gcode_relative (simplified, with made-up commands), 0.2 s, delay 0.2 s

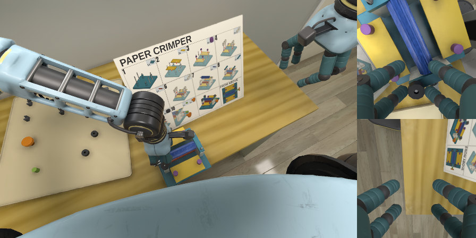R 323 -343 305, 0 0 -100, 97 24 0, 40, tips 19 -28 131, 19 28 131, -19 28 131, -19 -28 132. L 272 -5 98, -3 -8 -100, -97 22 1, 28, tips 19 22 131, 19 -22 131, -19 -19 130, -19 19 130. Base. Head -13 63. Camera 114 -16 604, 44 -10 -89, -22 -98 0

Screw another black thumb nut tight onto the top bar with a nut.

T1 G91 G1 X0.0 Y0.0 Z0.0 A0.0 B0.0 C0.0 S39.6
T2 G91 G1 X7.0 Y3.6 Z0.1 A-0.1 B0.2 C24.7 S28.6
T2 M100 (middle) 0.0 -1.1 1.2
T2 M100 (ring) 0.0 2.5 2.1
